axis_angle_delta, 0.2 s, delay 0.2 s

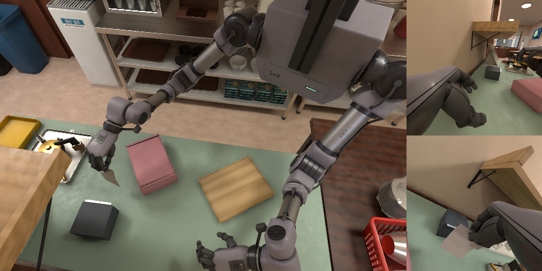R 593 -434 164, 39 4 -92, 91 10 39, 0, tips 15 44 124, 21 54 125, 5 55 126, -11 49 120, -29 50 109. L 584 13 141, -18 -67 -72, -87 45 -20, 56, tips 15 -11 125, 24 -82 126, 5 -82 125, -14 -82 122, -36 -83 109. Base. Camera 683 54 885, -46 -31 -83, -56 83 0

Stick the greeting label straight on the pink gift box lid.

right position: -4.9 -0.2 2.2; rotation: -0.26 -0.19 -0.95 18.7; thumb: 0.3 1.9 -0.8; index: -0.1 -1.1 -0.5; middle: 0.0 -0.6 -0.3; ring: 0.0 0.0 0.0; little: 0.0 0.0 0.0
left gripper: 5.7; thumb: 0.0 0.0 0.0; index: 0.0 -0.1 0.0; middle: 0.0 0.1 0.0; ring: 0.0 0.0 0.0; little: 0.0 0.0 0.0
base: 0.0 0.0 0.0
